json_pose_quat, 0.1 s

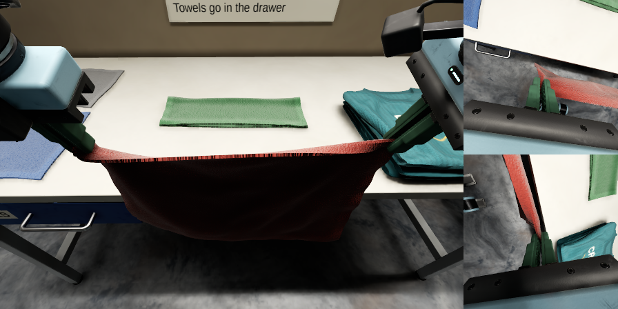R 432 -214 1027, 29 1 -96, 96 1 29, 5. L 427 194 1028, 29 1 -96, 1 -100 0, 5. Base. Head 0 46. Camera 223 0 1216, 70 0 -72, 0 -100 0
{"right": {"position": [0.432, -0.214, 1.027], "rotation": [0.101, 0.694, 0.705, 0.104], "gripper": 0.005}, "left": {"position": [0.427, 0.194, 1.028], "rotation": [0.002, -0.989, -0.003, -0.149], "gripper": 0.005}, "base": [0.000, 0.000, 0.000], "head": [0.000, 0.801]}

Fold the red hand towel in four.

{"right": {"position": [0.441, -0.214, 1.020], "rotation": [0.104, 0.694, 0.704, 0.107], "gripper": 0.007}, "left": {"position": [0.436, 0.194, 1.021], "rotation": [0.002, -0.988, -0.003, -0.153], "gripper": 0.007}}
